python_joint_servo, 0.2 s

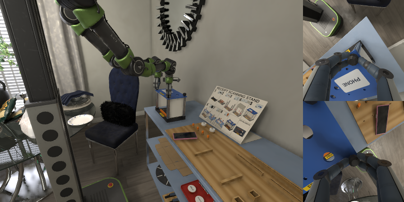R joints -20 35 58 17 -69 143, 653 6 232, -11 -16 -98, -57 -80 19, 19, tips 0 -18 145, 12 17 146, -12 18 146. L joints 1 35 57 -18 -69 -142, 696 252 232, -15 -11 -98, 79 59 -19, 20, tips 0 19 145, 12 -17 147, -12 -18 147. Torso joints 831. Base. Camera 21 -887 582, 45 83 -34, 88 -48 -2
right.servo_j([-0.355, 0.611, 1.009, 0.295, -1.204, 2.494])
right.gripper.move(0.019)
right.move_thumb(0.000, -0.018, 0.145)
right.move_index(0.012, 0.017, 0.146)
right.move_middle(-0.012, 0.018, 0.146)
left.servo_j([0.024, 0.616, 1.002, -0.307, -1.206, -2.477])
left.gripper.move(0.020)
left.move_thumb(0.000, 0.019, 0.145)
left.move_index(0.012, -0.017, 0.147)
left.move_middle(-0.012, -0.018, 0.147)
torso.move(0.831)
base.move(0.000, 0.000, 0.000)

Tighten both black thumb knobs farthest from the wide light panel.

right.servo_j([-0.355, 0.616, 1.002, 0.298, -1.205, 2.485])
right.gripper.move(0.005)
right.move_index(0.012, 0.016, 0.147)
right.move_middle(-0.012, 0.017, 0.146)
left.servo_j([0.024, 0.616, 1.001, -0.312, -1.211, -2.464])
left.gripper.move(0.018)
